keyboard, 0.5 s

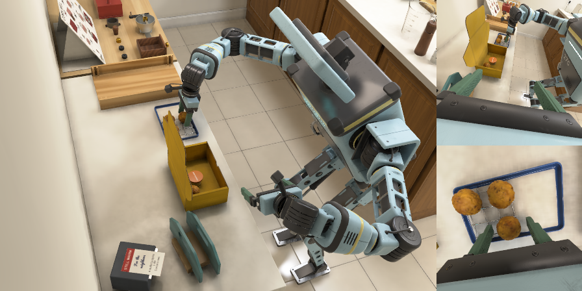R -58 1251 1352, -16 99 -6, -35 0 94, 70. L 193 997 802, -30 50 81, 94 1 34, 110. Base. Camera 1283, 5 72 69, 100 -6 0

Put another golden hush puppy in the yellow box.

R> x29
